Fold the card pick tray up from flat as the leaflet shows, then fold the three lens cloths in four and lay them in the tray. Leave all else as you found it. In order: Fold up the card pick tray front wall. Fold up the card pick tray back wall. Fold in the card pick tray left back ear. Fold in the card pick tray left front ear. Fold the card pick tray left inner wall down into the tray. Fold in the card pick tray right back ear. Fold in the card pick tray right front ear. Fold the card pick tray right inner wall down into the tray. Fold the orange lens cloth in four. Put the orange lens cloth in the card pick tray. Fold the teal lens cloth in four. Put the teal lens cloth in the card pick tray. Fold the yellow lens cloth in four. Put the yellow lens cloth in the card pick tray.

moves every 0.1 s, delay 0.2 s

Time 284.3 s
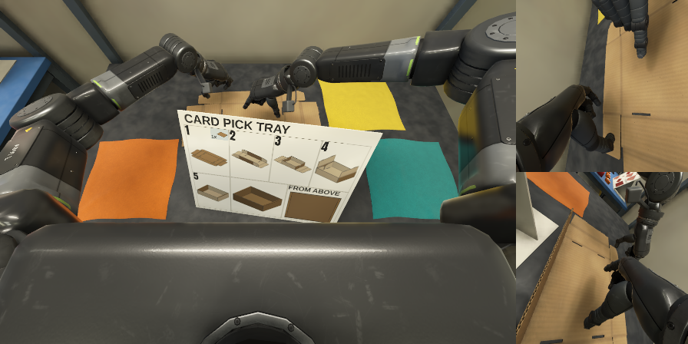C567 R500628360499599511403496525072t515488623i516606624m506543574r490541566l479539560e586548315 L461632388478597514422491438036t516490617i515420613m506456574r490460566l479461560e405575307 E500566

R494515493 L519517519499488502500t499497498i500504498m500500499
R498512496 L514512512499492501500t501487494i502512496m500500497r500500498l500500498
R499510497 Lt502477493i503520493r500500497l500500497
R499507497 Lt501504498i500496498m500500501r500500501l500500501
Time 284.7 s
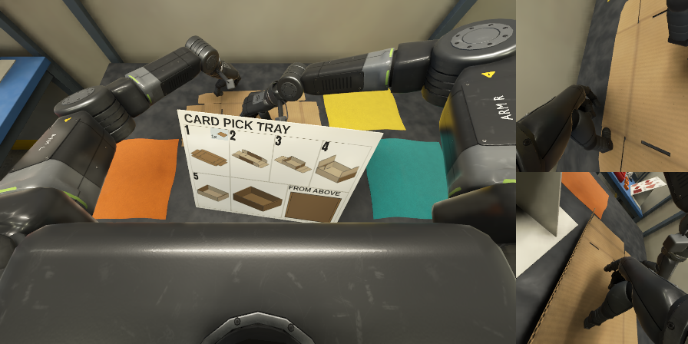C567 R495637355502599514401500514072t515488623i516606624m506543574r490541566l479539560e580552317 L468640396474596507434488426028t515483610i516424609m507456574r490460565l479461559e420576313 E500566

Lt500512500l500500502
Li498485503r500500502l500500502
Lm500500501r500500501
R500499499
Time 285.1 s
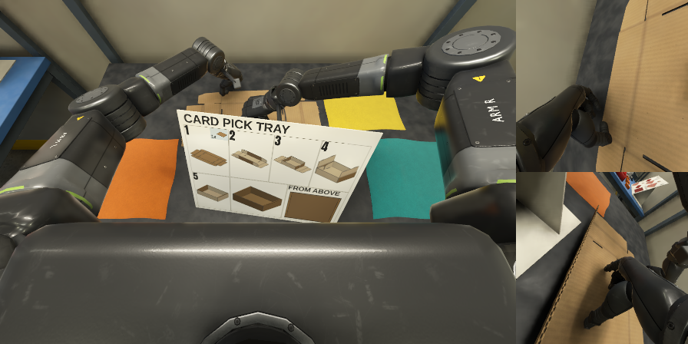C567 R495640355502599514401500514072t515488623i516606624m506543574r490541566l479539560e580554317 L470641398474596506436487424020t517478606i517428607m506456573r490460565l479461559e423577314 E500566

R500500499
R500503499
R500506499
R500507499
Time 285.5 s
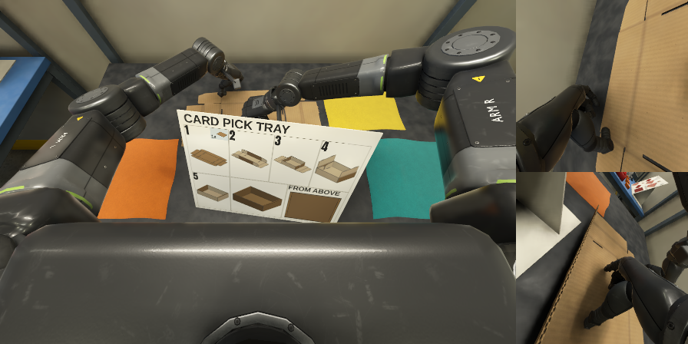C567 R495640355502599514401500514072t515488623i516606624m506543574r490541566l479539560e579554317 L470641398474596506436487424029t516483607i516422608m506456574r490460566l478461559e423577314 E500566

R500508498
hold
hold
R502508499
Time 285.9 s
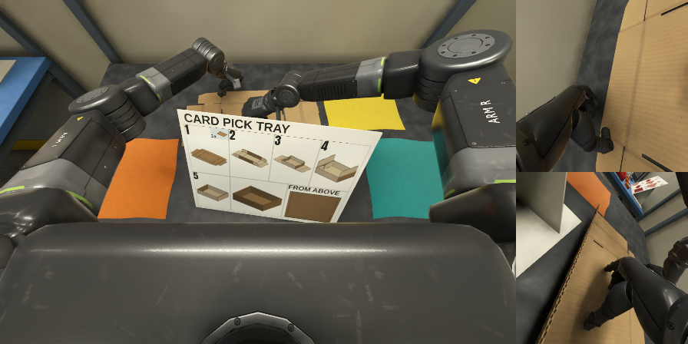C567 R494641356502599514401500514073t514486622i515605624m506543574r490541566l479539560e579555318 L470641398474596506436487424029t516483607i516422608m506456574r490460566l478461559e423577314 E500566

Rt501503501
R502509499
Rt501504501
hold
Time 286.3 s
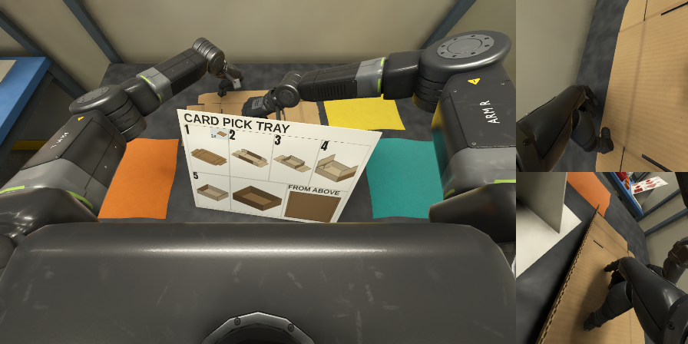C567 R494641356501599514401499514074t515486622i515605624m506543574r490541566l479539560e579555318 L470641398474596506436487424029t516483607i516422608m506456574r490460566l478461559e424577314 E500566

Rt501505502
Rt502506502
hold
Rt502506502
Rt502507502
hold
L500502500
R501508498t502508502 L500504499
L500506499
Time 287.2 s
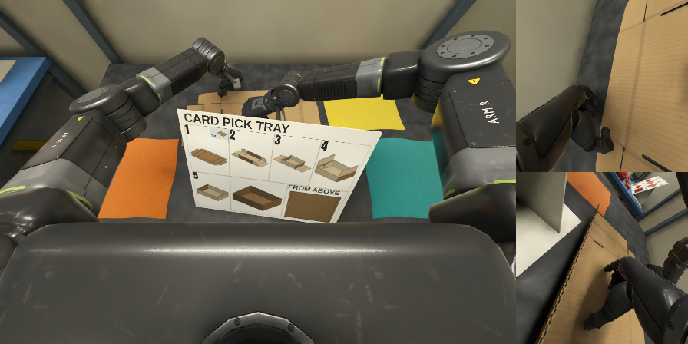C567 R494641356502599514401500514074t515486622i515606624m506543574r490541566l479539560e579556318 L470641398474596506436487424029t516483607i516422608m506456574r490460566l478461559e424577314 E500566

L499506499
Rt502509502 L499505499
hold
Rt502507501 L500502499
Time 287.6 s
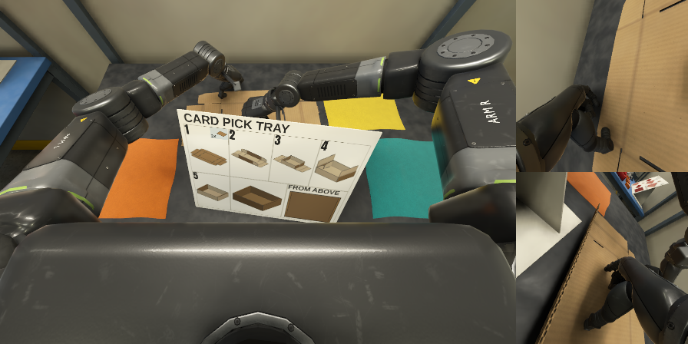C567 R495641356502599514401500514073t515486622i515606623m506543574r490541566l479539560e579555318 L470643398474596506436487424029t516483607i516422608m506456574r490460566l478461559e424578314 E500566

Rt502505501
Ri500498501 L500501499
L499501498
L499501497
L499501496
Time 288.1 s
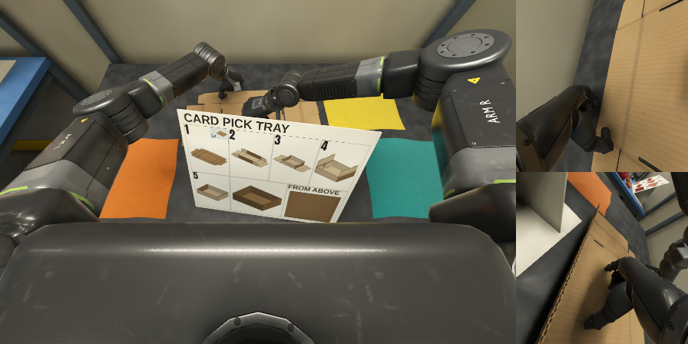C567 R495641356502599514401500514073t515487622i515607623m506543574r490541566l479539560e579555318 L470644398474596507436488424029t516483607i516423607m506456574r490460566l478461559e424578314 E500566

Ri501498501 L499501496
Rt503506501 L499501496
L499501497
L499502497
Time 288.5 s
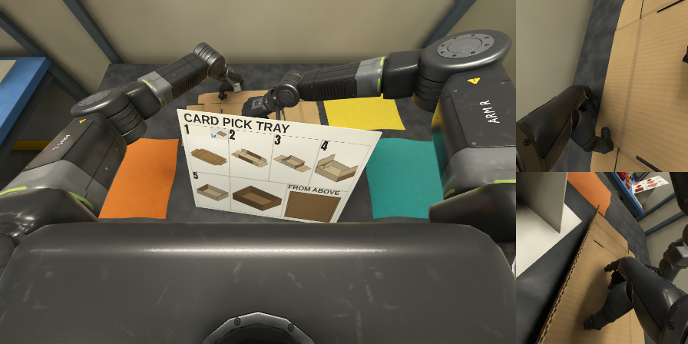C567 R495641356502599514401500514074t515486622i515606623m506543574r490541566l479539560e579555318 L470644397474596507436488424029t516483607i516422607m506456574r490460566l478461559e423578314 E500566

L499502497
L499501496
L499501496
L499502495i500501500
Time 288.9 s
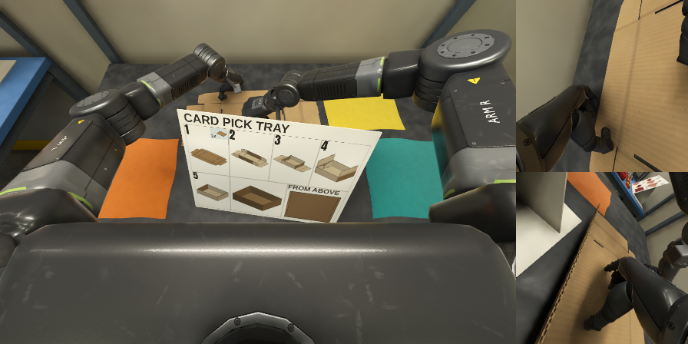C567 R495641356502599514401500514073t515486622i515606623m506543574r490541566l479539560e579555318 L470644396474596507436488424029t516483607i516422607m506456574r490460566l478461559e422578313 E500566

Ri500497501 Li500502500
L500502495
Li501504500
Li501505500
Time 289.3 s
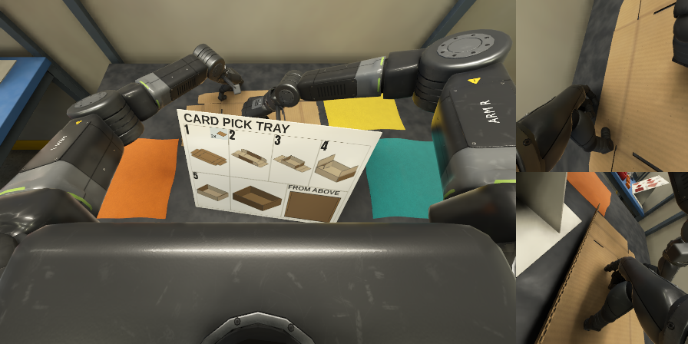C567 R495641356502599514401500514074t515486622i515606623m506543574r490541566l479539560e579555318 L470643396474596507436488424030t516483607i516420608m506456574r490460566l478461559e421579313 E500566

hold
R501508498500500500500 L500502496i501507499
hold
Ri501496501 Li501508499
hold
Li502509498
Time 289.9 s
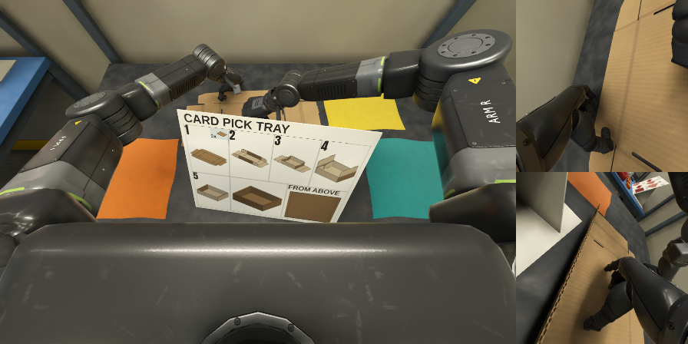C567 R495641356502599515401500514074t515486622i515606623m506543574r490541566l479539560e579555318 L470643395474596507436488424030t516483607i515419608m506456574r490460566l478461559e421579313 E500566

hold
Rt501506502i500495502 Li502509498
hold
Li502509497
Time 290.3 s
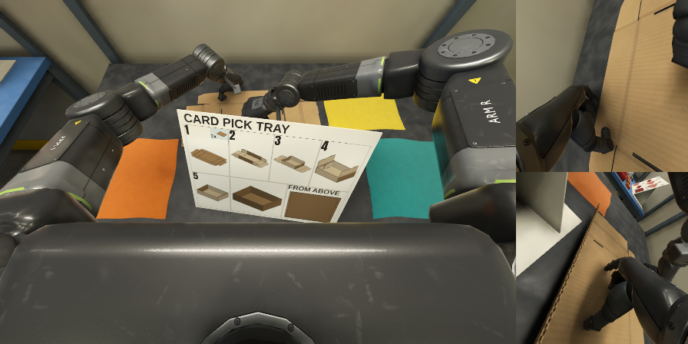C567 R495641356502599515401500514074t516486622i516607623m506543574r490541566l479539560e579555318 L470643395474596507437488424030t516483607i516421608m506456574r490460566l478461559e421579312 E500566

Ri500495501 Li502510497
hold
Ri499495501
R502509499i499494501
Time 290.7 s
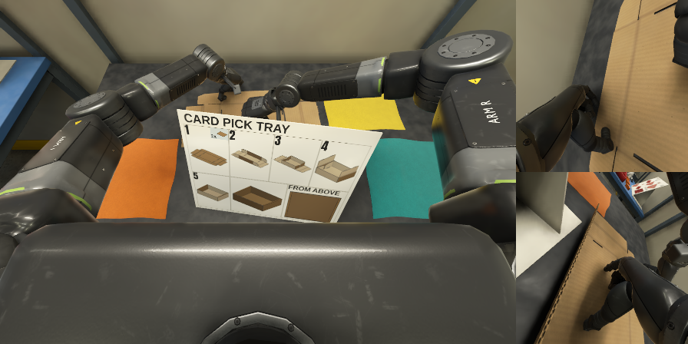C567 R494641355501599515401499513074t516486622i516606624m506543574r490541566l479539560e579555318 L469643395474596507437488424029t516483607i516422608m506456574r490460566l478461559e421579312 E500566

Ri499492502 L501501496
R502508499t500506501i499491503
Ri499489503
Ri499487503 Li502509497
Rt500506501i499486503
hold
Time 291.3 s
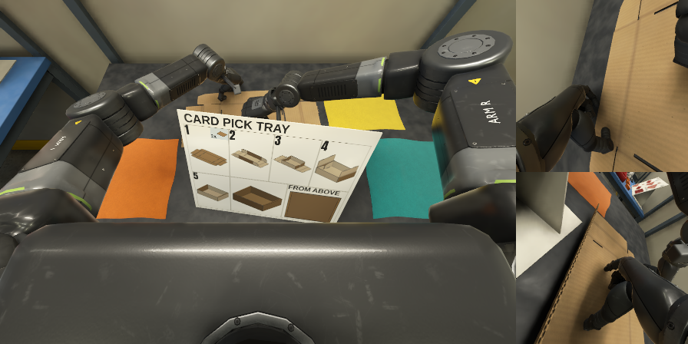C567 R494641355501599514401500513073t515486622i516606624m506543574r490541566l479539560e579555318 L469643395474596506437488424029t516483607i516422608m506456574r490460566l478461559e421579312 E500566

Ri499487503
Li502510497
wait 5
L500499499500500500500
L501499498i502509497
L501499496500501500500
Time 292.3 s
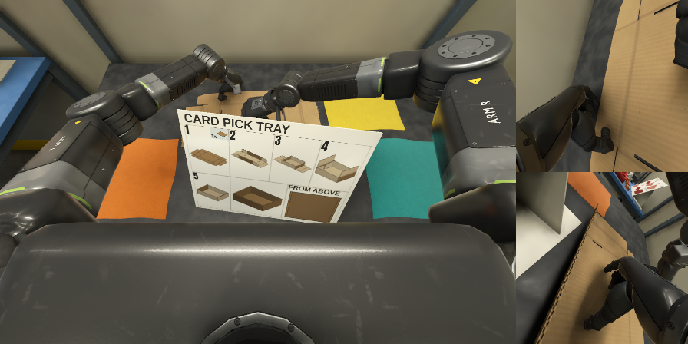C567 R494641355501599514401499513072t515487622i515603624m506543574r490541566l479539560e579555318 L470643395474596506437488424029t516483607i516423608m506456574r490460566l478461559e421579312 E500566

Rt501506502
L501500495i502507497
L502499495
Rt501506501 L502498495
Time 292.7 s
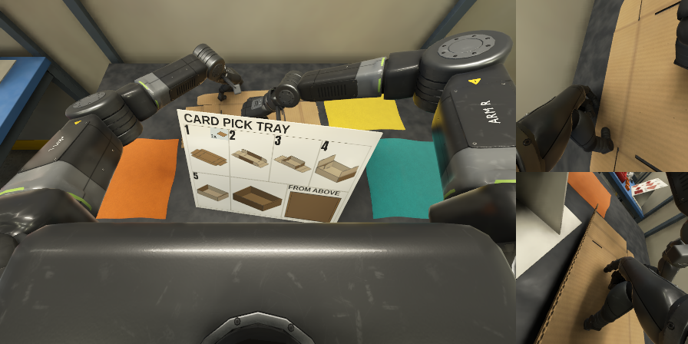C567 R494641355501599515401499513072t515486622i515603624m506543574r490541566l479539560e579555318 L470643395474596507437488423028t516483607i516424608m506456574r490460566l478461559e421578312 E500566

L502497496
Rt500506501 L502496496i502508497
L502496496
Rt500506501 L502495495
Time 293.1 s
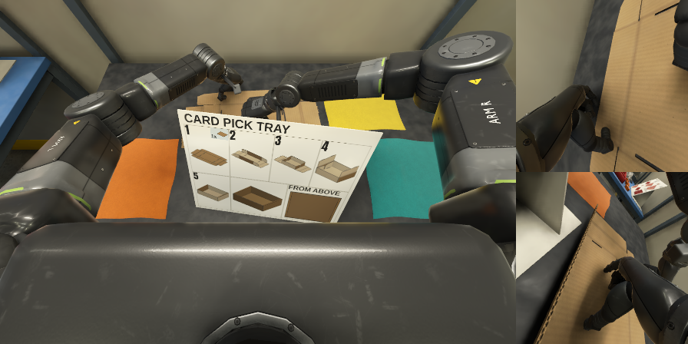C567 R494640355501599515401499513071t515487622i515602624m506543574r490541566l479539560e579556317 L469643395474596506437488423029t516483607i516423608m506456574r490460566l478461559e421578312 E500566

L502495495
L502495495i502508497
hold
Rt500506502
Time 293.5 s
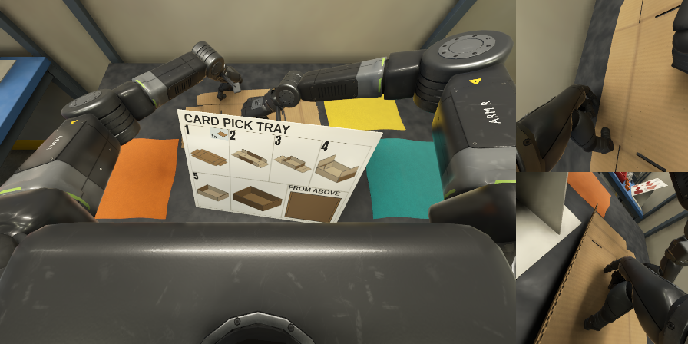C567 R494640355501599514401499513071t515487622i515602624m506543574r490541566l479539560e579555317 L469641394474596506437488423029t516483607i516422608m506456574r490460566l478461559e420578312 E500566

R503508500
L503499497500502500500
Rt500506501
Ri500490502
hold
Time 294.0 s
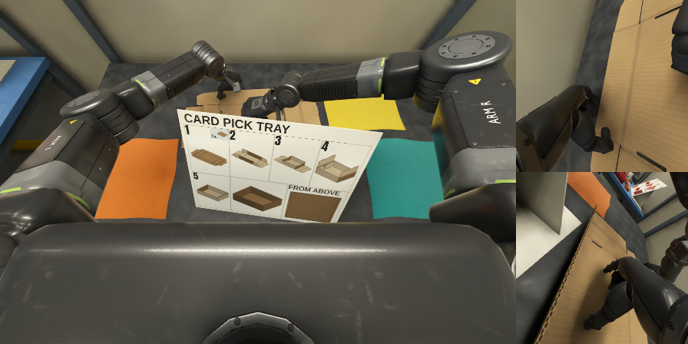C567 R494640355500599514401499513071t515487622i515601625m506543574r490541566l479539560e579556317 L469641394474596506437488423029t516483607i516423608m506456574r490460566l478461559e419578312 E500566

Rt500505501 L503498496
Rt500505501 L503496496
L503494496
L503493495i502508496
L502493495
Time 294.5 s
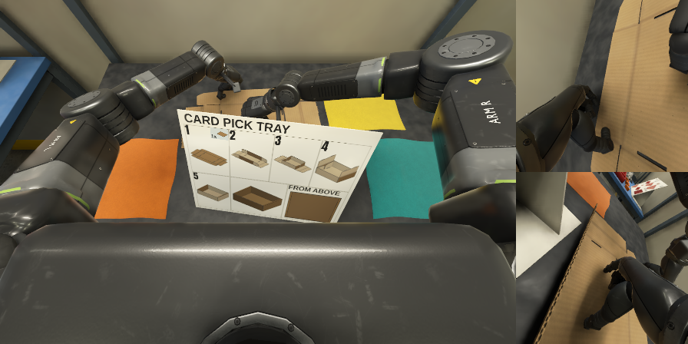C567 R494640355501599514401499513070t515488622i516601625m506543574r490541566l479539560e579555317 L469640394473596507437488424029t516483607i516423608m506456574r490460566l478461559e419578312 E500566

L500493497i499497501
L500494497i498493503
L500495496
R504509499 L500496495
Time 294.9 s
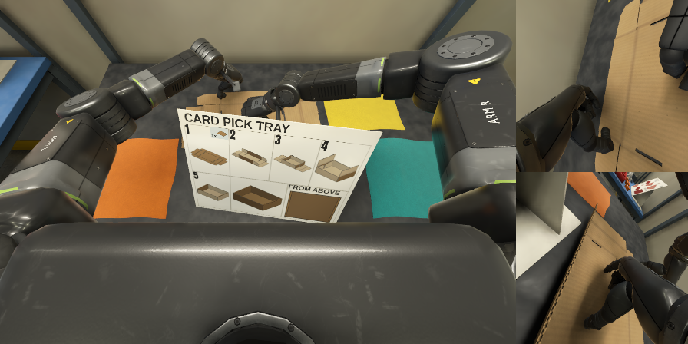C567 R494640356501599515401499513069t515488622i515602625m506543574r490541566l479539560e579556318 L470638393474596507436488424025t516483607i518429604m506456574r490460566l478461559e418577313 E500566

L500496494
L500496494
L500496493
L501496493
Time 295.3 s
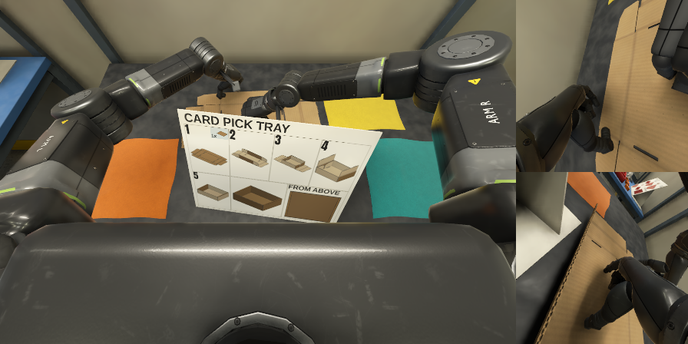C567 R494640356501599515401499514069t515488622i515602625m506543574r490541566l479539560e579555318 L470637392474596507436488424028t516483607i516423607m506456574r490460566l478461559e416577312 E500566

L501497493
L501497494
hold
Ri501490503
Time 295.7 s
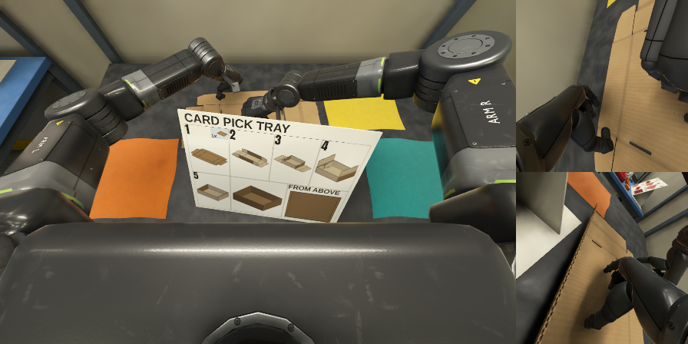C567 R494640356501599515401499513069t515488622i515602625m506543574r490541566l479539560e579555318 L470635389474596507436488424028t516483607i516423607m506456574r490460566l478461559e414577311 E500566

hold
hold
Rt501504501i501490502
Ri501491502
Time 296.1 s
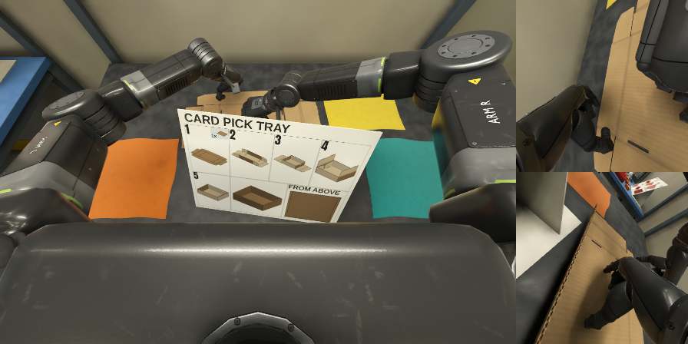C567 R494640356501599515401499514069t515488622i515601625m506543574r490541566l479539560e579555318 L470635388474596507436488424028t516483607i516423607m506456574r490460566l478461559e413576311 E500566

R503504499i501492502 L498500504497499500500
R503499499 L496502510495498499500
R501495496497500498500t501503500 L494502515493497498500
R498492493496500498500 L495502514493497498500
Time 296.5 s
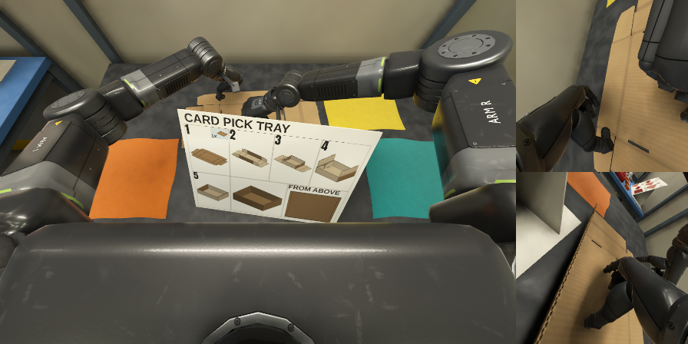C567 R494640356501599515401499514068t515489623i515601625m506543574r490541566l479539560e579555318 L470635389474596504436486424028t516483607i516423607m506456574r490460566l478461559e414576311 E500566

R496490489494500498500t500497500i500497500 L494501514493496498500
R494489489494500498500i499505499 L494502512494497498500
R496492492i499510497 L496504508496498499500
Rt499499500i499510497 L498508503498499500500
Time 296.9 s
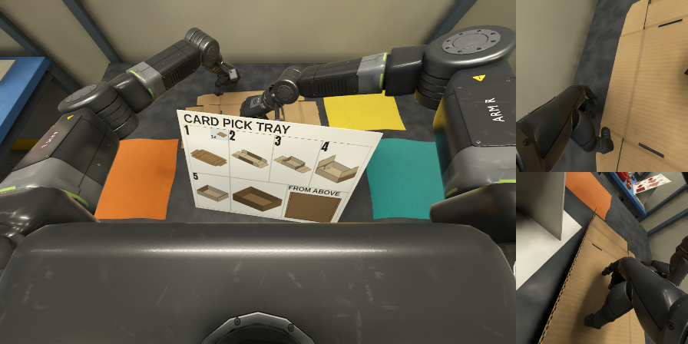C567 R494638352503600508401502514064t516490623i516594627m506543574r490541566l479539560e579554317 L467637394477597494439481423028t516483607i516423607m506456574r490460566l478461559e420575313 E500566

R500499498 L500511500
L500511499
L500507499
hold
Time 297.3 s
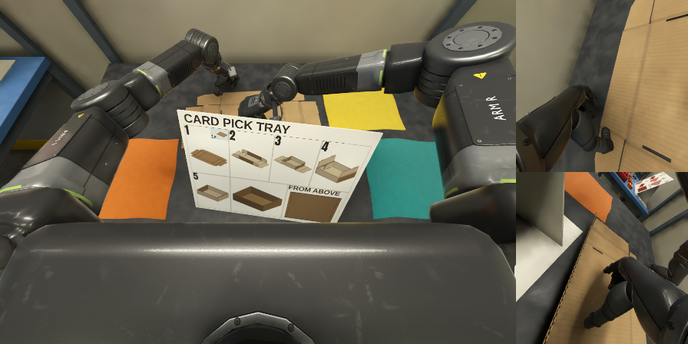C567 R493636351505600506401504514069t515488623i515601625m506543574r490541566l479539560e578553318 L467640395477597490440478423028t516483607i516423607m506456574r490460566l478461559e425575315 E500566

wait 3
Ri502505499m500500507r500499502
Ri504505499m499505525r500499517l501497507
Ri505504499m498530544r498518545l500504531
Ri504501500m497552541r496548552l496531547
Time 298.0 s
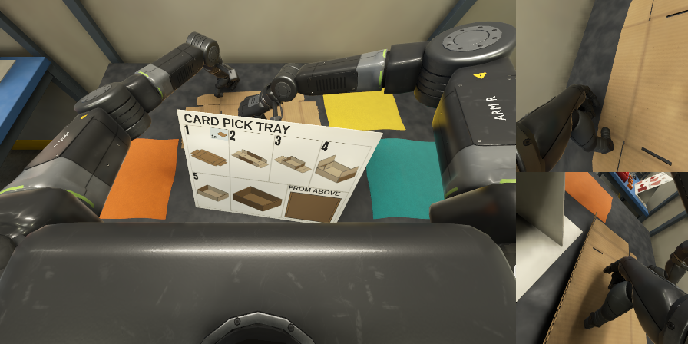C567 R493636351505600506401504514070t515488623i515602625m506543576r490540567l479539560e578553318 L467642396477597491440479423028t516483607i516423607m506456574r490460566l478461559e426576314 E500566

Rm497551525r497562535l490561535
Rm501532508r500549511l493557512
Rm501517500r501521499l497536494
Rr501509498
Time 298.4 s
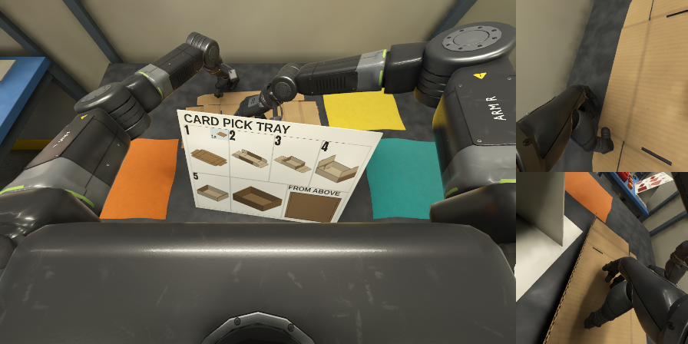C567 R493637351505600506401504514094t515488623i521605624m503589625r487581623l474567609e578553318 L466642396477597491440479423028t516483607i516423607m506456574r490460566l478461559e426576314 E500566

R500500499l501506497
R499504499r500504500
R499509499
R498513498500500501500
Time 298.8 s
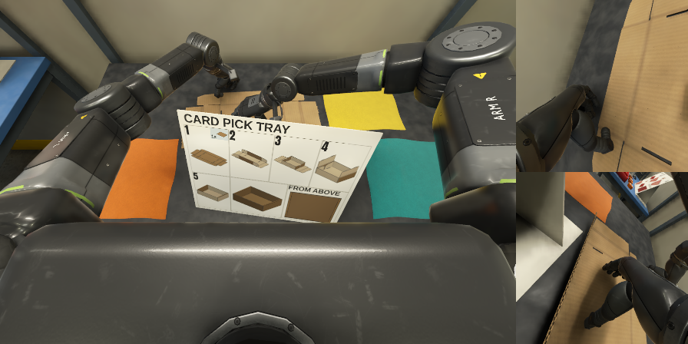C567 R493637351505600506401504514096t515488623i521606624m504606625r488605621l472603603e578553318 L466642396477597491440479423028t516483607i516423607m506456574r490460566l478461559e426576314 E500566

R498513498
R499512498
R501513498m500503501
R501513498m500504501
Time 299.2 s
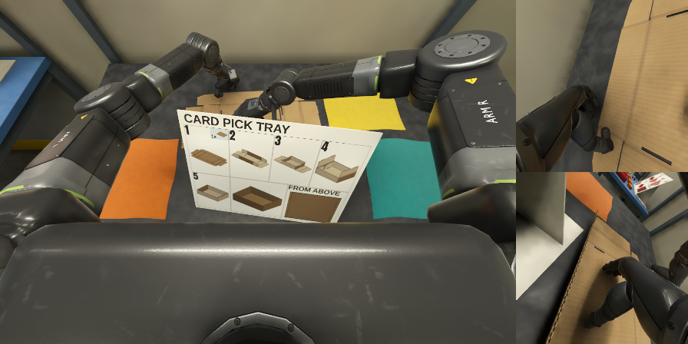C567 R492640351502600507401502514096t515488623i521606624m504603625r488607622l472604602e578556318 L466642396477597491440479423028t516483607i516423607m506456574r490460566l478461559e426576315 E500566

R502513498m500505502
R502514498m500506502
Rt501500500m499507502
R502515497m499508502
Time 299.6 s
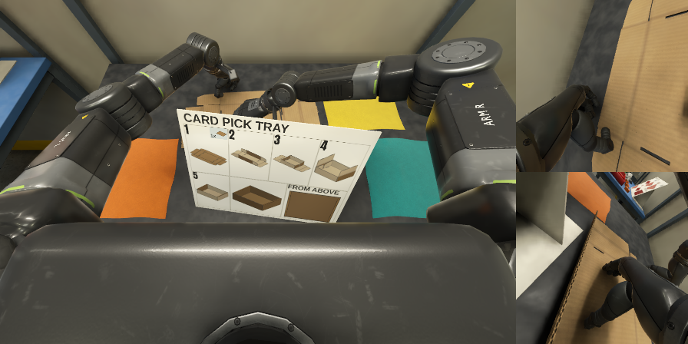C567 R491640352500600508401499514096t515488623i521606624m504603624r488607622l472604602e578558318 L466642396477597491440479423028t516483607i516423607m506456574r490460566l478461559e426576315 E500566

Rm499509501
R501516497m499510501
Rm499511501
hold
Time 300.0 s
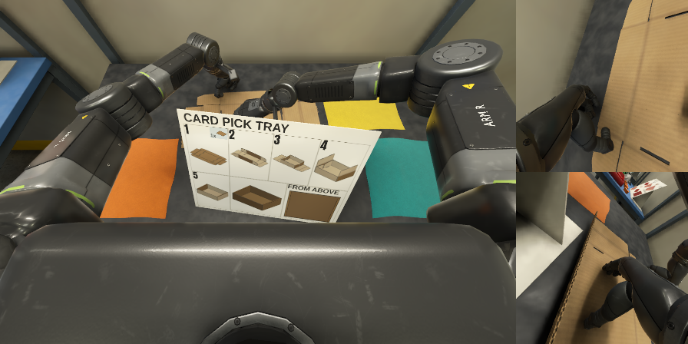C567 R491640352499600508401497514096t515488623i521606624m505603625r488607622l472604602e578558318 L466642396477597491440479423028t516483607i516423607m506456574r490460566l478461559e426576316 E500566

Rm498512501
Rm498513500
Rm498514500
R501516498t501501500m498515500
Rm498516499
Rt501501500
Rt501503500
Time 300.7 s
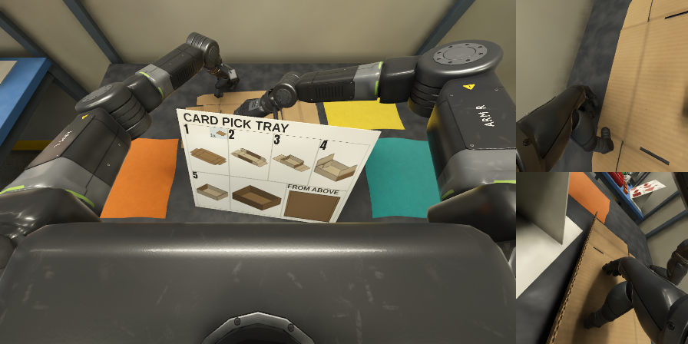C567 R491640353498600509401497514096t515488623i521606624m504607626r488607622l472604602e578558318 L466641396477597491440479423028t516483607i516423607m506456574r490460566l478461559e426576316 E500566

Rt501505501m500499501
R503514497t501505501m500497501
R504515497m501494501
Rt501505502m501492502
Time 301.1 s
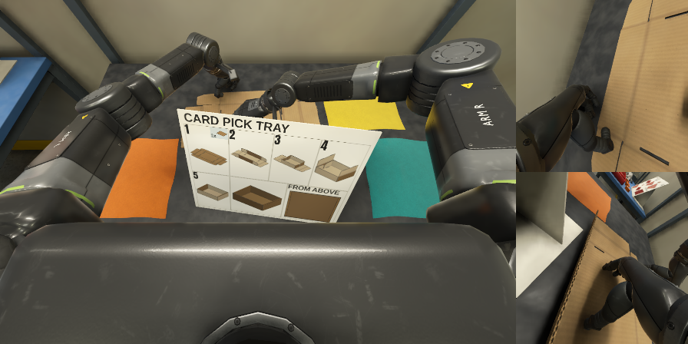C567 R491641352500600508401499514096t515487622i521607624m503618624r488607622l472604602e578558318 L466642396477597491440479423028t516483607i516423607m506456574r490460566l478461559e426576316 E500566

R505515497i500498501m501490503 L500500500
Rt501505501m501487504
Rm502485504
Rm502483504
Rm502481504
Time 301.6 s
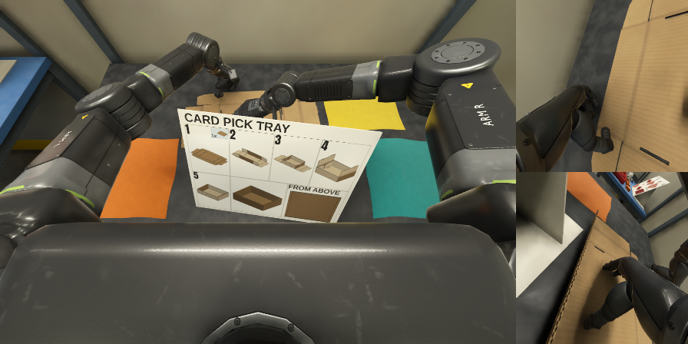C567 R491641352501600508401500514096t515487622i521607624m503618623r488607622l472604602e578558318 L467642396477597491440479423028t516483607i516423607m506456574r490460566l478461559e427576315 E500566

Rm502478504
Ri500497501m502477504
Rt500505501m502475504
R506516497m502475503 L500501500
Rm502474503 L500504500
Rm502473503 L500506500
Rm502474504 L500506500
Rm502474504 L500505501
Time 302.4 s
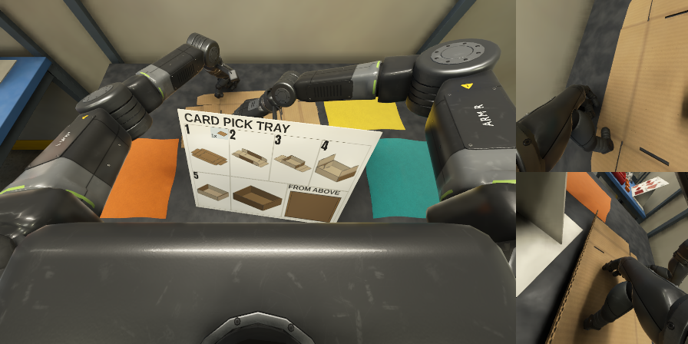C567 R491641353500600508401499514096t516487622i521606624m504612623r488607622l472604602e578558318 L467642396477597491440479423028t516483607i516423607m506456574r490460566l478461559e427577315 E500566

Rm501474503 Li500499501
R507517496t499505501m501474503
Rm501473503 L500503499i500497502
Li499497502
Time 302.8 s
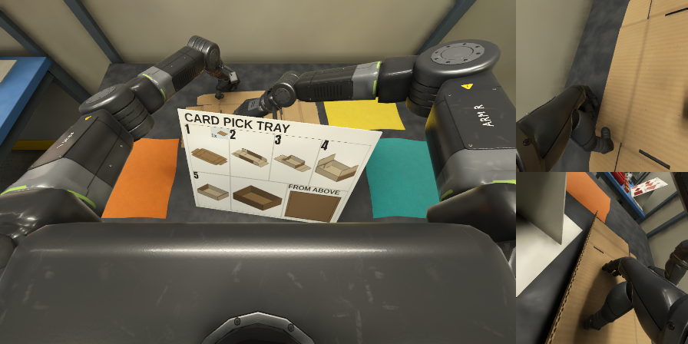C567 R491640353499600508401498514096t516487622i521605624m504609624r488607622l472604602e578558318 L467643397478597492440480423028t516483607i516425606m506456574r490460566l478461559e428577316 E500566

L500502498i499496502
Ri499500500m502474503 L500503497i499496502
Rm502474503 L500503496i499496502
Ri500501499m502473503 L500503496i499497502
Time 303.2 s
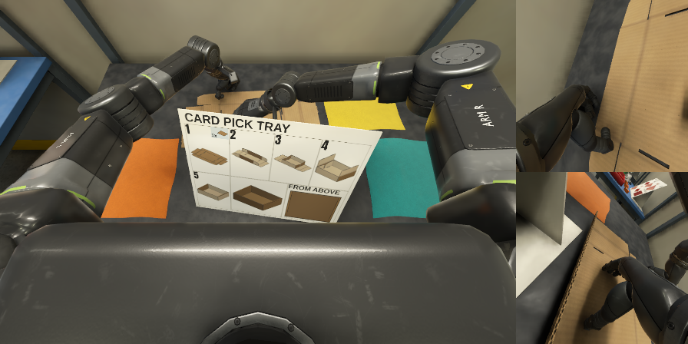C567 R491640353499600508401498514096t515487622i521604625m504607624r488607622l472604602e579558318 L467643396478597492440480422028t516483607i516424607m506456574r490460566l478461559e427577315 E500566

Ri500501499 L501503496
L500503496
Ri500501500 L500503496
Rm501473503 L500503496i500499502
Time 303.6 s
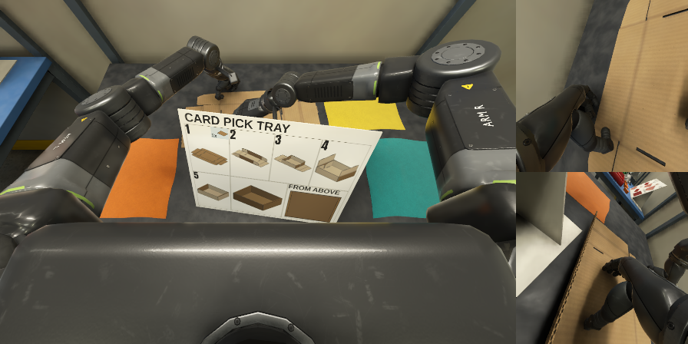C567 R491640353499600509401498514096t515487622i521605624m504607625r488607622l472604602e579558318 L467643395478597492440480422029t516483607i516422608m506456574r490460566l478461559e426577315 E500566

L500504496
L500504495i500501501
Rt499505501 L501504495
L501504494i501503500
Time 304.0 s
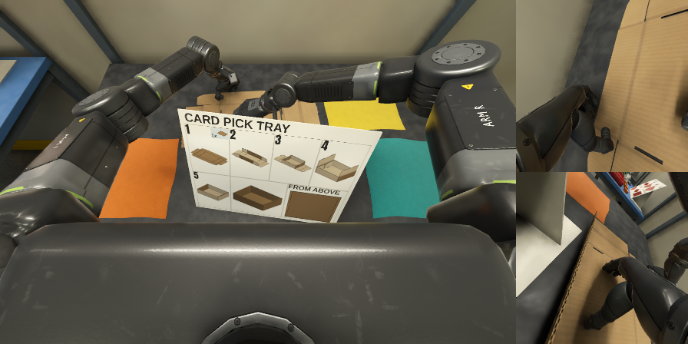C567 R491640353498600509401497514096t515487622i521606624m504607625r488607622l472604602e579558318 L467643394478597492440480422030t516483607i515420608m506456574r490460566l478461559e424578314 E500566

L501504494
Li501505500
Li501507500
Li501508499
